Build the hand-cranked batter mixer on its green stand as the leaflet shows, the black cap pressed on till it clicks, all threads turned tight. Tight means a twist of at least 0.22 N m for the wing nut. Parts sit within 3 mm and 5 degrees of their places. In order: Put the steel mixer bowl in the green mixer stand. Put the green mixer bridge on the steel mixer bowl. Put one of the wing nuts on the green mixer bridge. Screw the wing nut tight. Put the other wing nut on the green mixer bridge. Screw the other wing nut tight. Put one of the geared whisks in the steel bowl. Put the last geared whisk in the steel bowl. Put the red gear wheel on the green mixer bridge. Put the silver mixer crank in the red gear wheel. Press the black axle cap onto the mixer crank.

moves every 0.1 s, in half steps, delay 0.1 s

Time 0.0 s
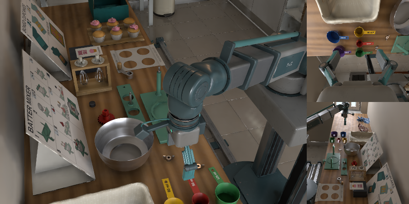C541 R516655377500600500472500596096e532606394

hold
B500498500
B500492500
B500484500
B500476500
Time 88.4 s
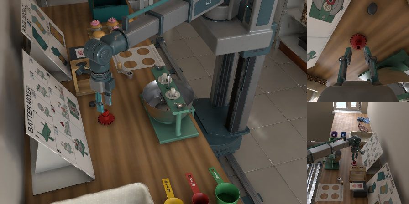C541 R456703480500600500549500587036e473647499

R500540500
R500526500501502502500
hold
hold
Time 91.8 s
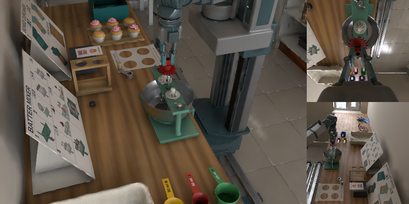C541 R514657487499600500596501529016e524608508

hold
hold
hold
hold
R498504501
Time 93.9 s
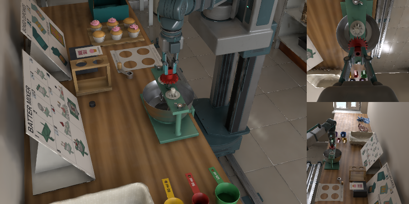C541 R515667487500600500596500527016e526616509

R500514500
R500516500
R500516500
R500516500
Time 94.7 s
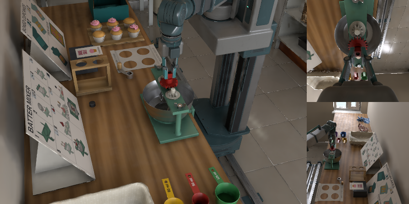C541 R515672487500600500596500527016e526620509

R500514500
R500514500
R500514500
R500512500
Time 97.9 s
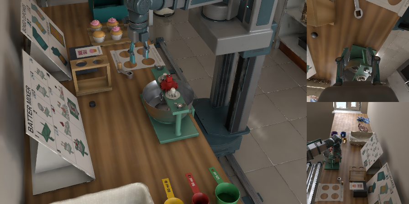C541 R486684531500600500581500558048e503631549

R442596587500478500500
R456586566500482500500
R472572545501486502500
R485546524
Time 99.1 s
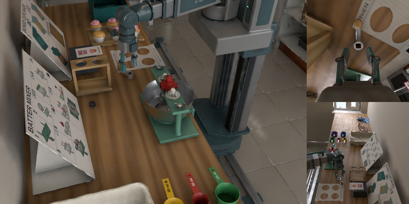C541 R475707549500600500571500570048e495650564

R501560502
R500550500
R500532500
hold
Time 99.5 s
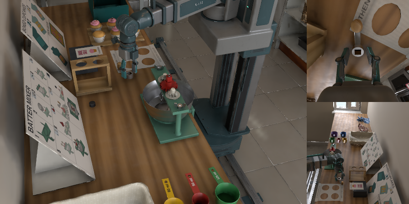C541 R476716549500600500572500570048e496657564

hold
R500502500500500500471
hold
hold
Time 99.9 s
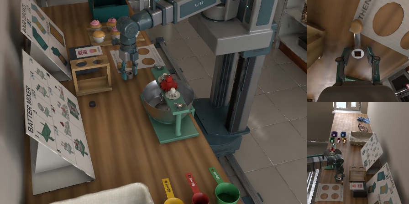C541 R476717549500600500572500570045e496658564

hold
hold
hold
hold
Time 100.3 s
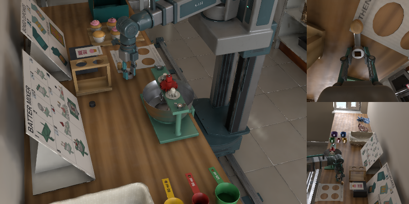C541 R476717549500600500572500570030e496658564

hold
R502482499500502500500
R504460495500504500500
R511426483500510500500
R520400469500514500500
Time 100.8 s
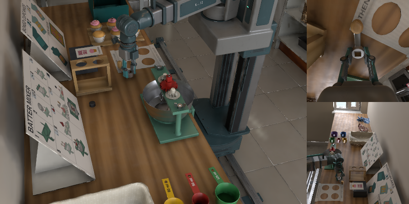C541 R476714549500600500572500569030e496657564

R532388449502518499500
R542384434502520499500
R551390421500522500500
R555394412499522498500
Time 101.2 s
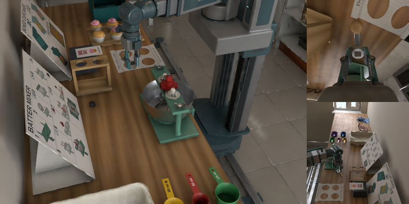C541 R481697541500600500578500562030e499644558

R561402406499522498500
R563406401499522498500
R565412397500522500500
R566416394500522500500
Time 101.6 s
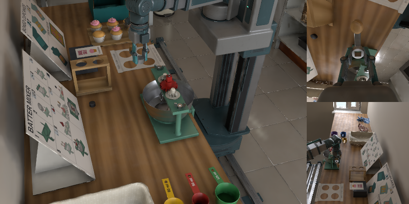C541 R490682527500600500585500552030e505631547

R569422391500522500500
R570428390499522498500
R571434387499522498500
R573440386499522498500
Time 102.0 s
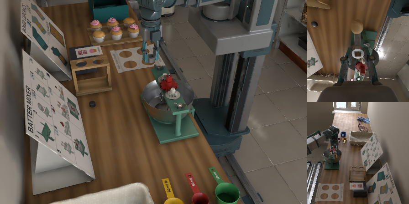C541 R500669510499600500591500542030e513620532

R573454386499522498500
R570470390500520500500
R557492411500516500500
R541512437500512500500
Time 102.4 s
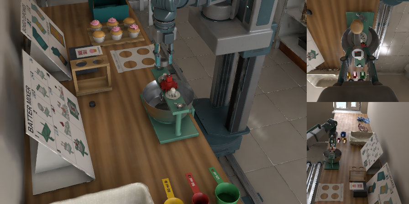C541 R511663493500600501595500531030e521613516

R522518465
hold
hold
hold
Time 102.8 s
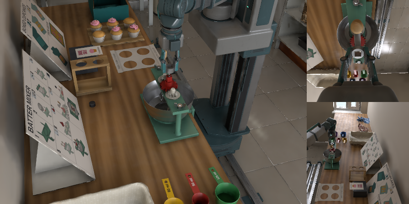C541 R515665487500600501596500527030e526614509

hold
R500500500
R500504500500498500500
R499508498
R499512498
R499514498500498500500
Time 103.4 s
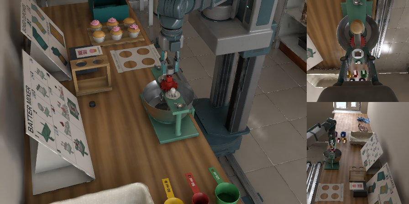C541 R515666487500600500596500528030e525615508

R500514500
R500514500
R500514500
R500514500
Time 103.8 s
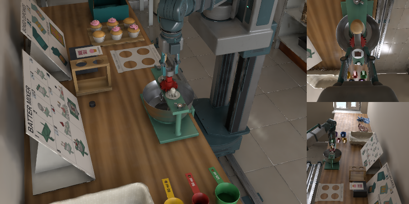C541 R515668487500600500596500529030e526617508

R500514500
R500514500
R500514500
R500514500
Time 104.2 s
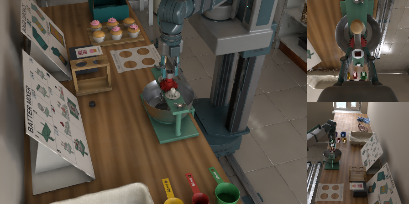C541 R515670487500600500596500529030e526619508

R500514500
R500514500
R500514500
R500514500
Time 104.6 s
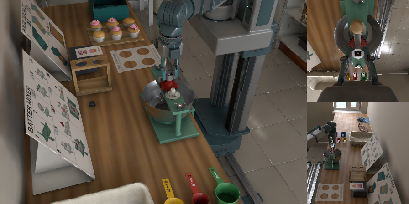C541 R515672487500600500596500529030e526621508

R500516500
R500514500
R500510500
hold
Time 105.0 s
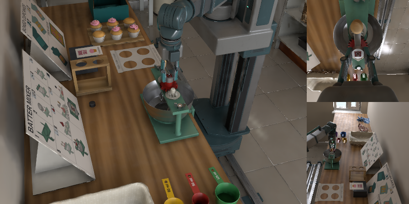C541 R515675487500600500596500529030e526623509

hold
hold
R500502500500500500516
hold
hold
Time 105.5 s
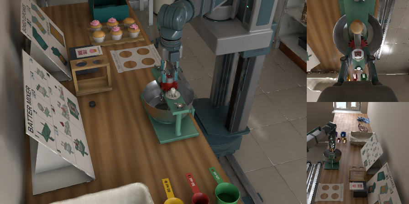C541 R515675487500600500596500529035e526623509

hold
hold
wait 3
R500482500
R500462500
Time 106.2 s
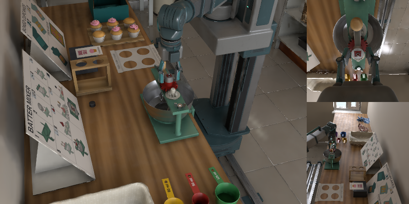C541 R515675487500600500596500529046e526623509

R496440502500496500500
R488432502500492500494
R459450508500484500500
R428478514500478500500
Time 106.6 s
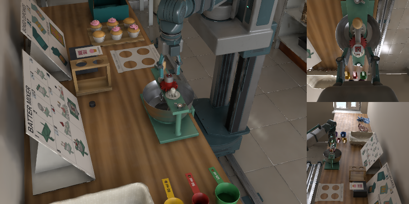C541 R515668487500600500595500530046e525617509

R397510519500470500500
R381532523500466500500
R372546523500462500500
R370554524500462500500
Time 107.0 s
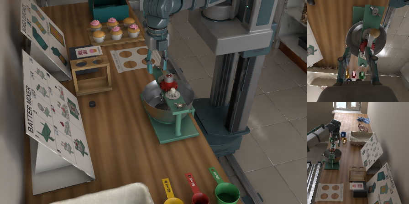C541 R502667489500600500590500543040e514616510

R372560523500462500500
R373564525500462500500
R374568524500462500500
R376570523499462503500
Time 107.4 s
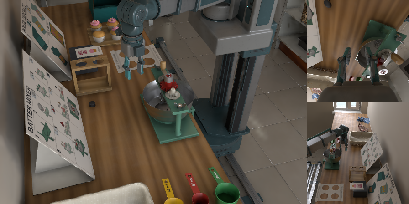C541 R482675493501600500580499560040e496623512

R379574524499460503500
R381576523499460503500
R383580524500460500500
R387584522500462500500
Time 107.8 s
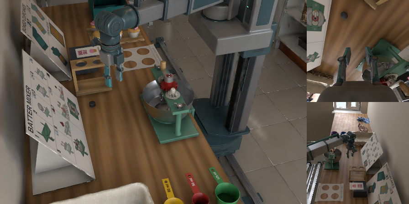C541 R463687496500600500565500576040e479633515

R395588520500464500500
R407590518501466502500
R432580513501472502500
R456566510501480502500
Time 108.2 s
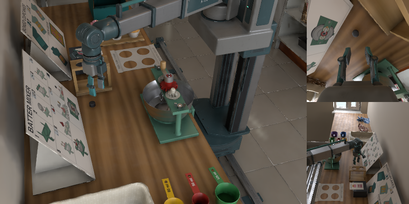C541 R446700499501600500549500587040e464644516

R478542505500488500500
hold
hold
hold
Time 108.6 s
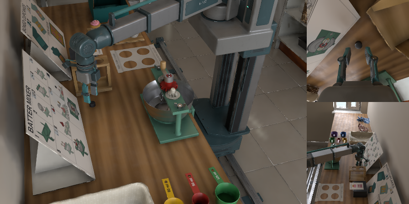C541 R440708500501600500541500591040e459651517

hold
R501518502
R502536504
R503550505
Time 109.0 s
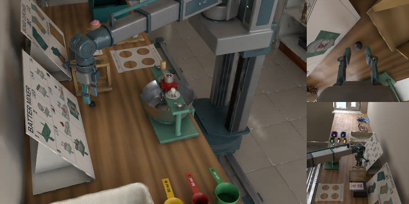C541 R440709500501600500541500591040e459652517

R500550504
R501536502
R500522500
hold
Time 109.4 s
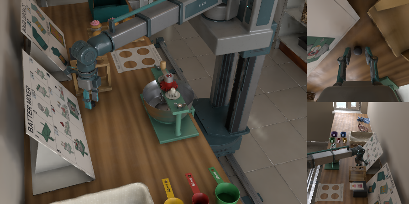C541 R441717501501600500541500591040e459658518

R500502500501500502473
hold
hold
hold
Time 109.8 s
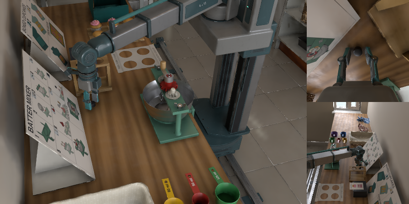C541 R441717501500600500541500591038e459659517

hold
hold
hold
hold
